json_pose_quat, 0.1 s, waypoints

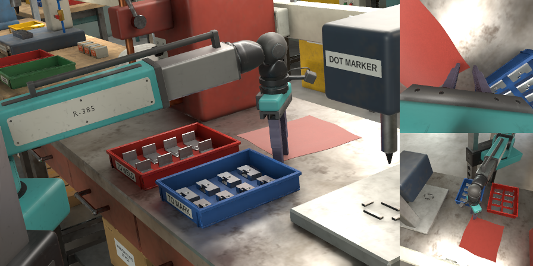R 454 -545 16, 4 0 -100, -99 12 -4, 40. Camera -920 -771 601, 90 28 -34, 25 -96 -12
{"arm": {"position": [0.454, -0.545, 0.016], "rotation": [0.013, -0.664, 0.747, -0.012], "gripper": 0.040}}

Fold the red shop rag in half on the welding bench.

{"arm": {"position": [0.454, -0.545, 0.011], "rotation": [0.014, -0.668, 0.744, -0.017]}}
